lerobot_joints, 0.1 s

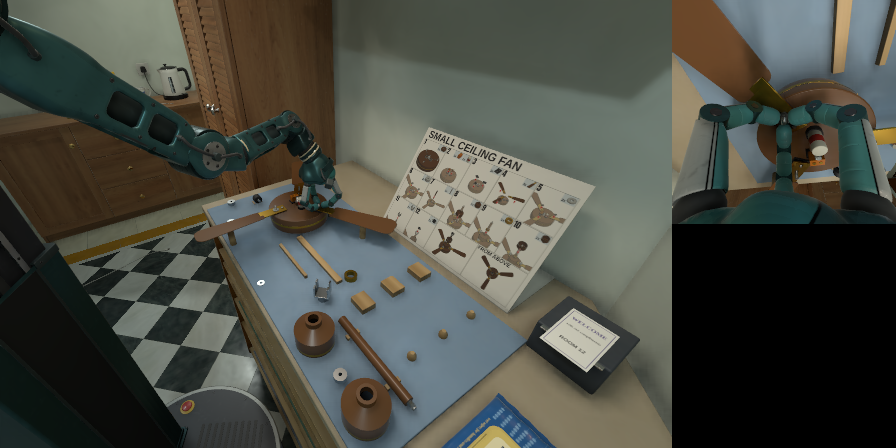R joints -56 38 53 -37 -76 -109, 424 402 73, 0 0 -100, -98 18 0, 12, tips 0 -14 136, 12 7 136, -12 7 136. Torso joints 801. Base. Camera 441 -378 566, 3 81 -58, 100 -6 -2
{"j1.pos": -56.3, "j2.pos": 37.7, "j3.pos": 52.7, "j4.pos": -37.3, "j5.pos": -75.8, "j6.pos": -108.5, "grip.pos": 8, "thumb_x.pos": 0.0, "thumb_y.pos": -14.5, "thumb_z.pos": 136.4, "index_x.pos": 12.5, "index_y.pos": 7.2, "index_z.pos": 136.4, "middle_x.pos": -11.8, "middle_y.pos": 6.8, "middle_z.pos": 136.2, "t1.pos": 801.2, "forward.pos": 0.0, "left.pos": 0.0, "turn_left.pos": 0.0}

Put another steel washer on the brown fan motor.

{"j1.pos": -56.2, "j2.pos": 37.9, "j3.pos": 51.2, "j4.pos": -37.5, "j5.pos": -74.7, "j6.pos": -107.8, "grip.pos": 0, "thumb_x.pos": 0.0, "thumb_y.pos": -12.5, "thumb_z.pos": 135.4, "index_x.pos": 8.9, "index_y.pos": 5.2, "index_z.pos": 133.9, "middle_x.pos": -8.8, "middle_y.pos": 4.8, "middle_z.pos": 134.2, "t1.pos": 801.2, "forward.pos": 0.0, "left.pos": 0.0, "turn_left.pos": 0.0}
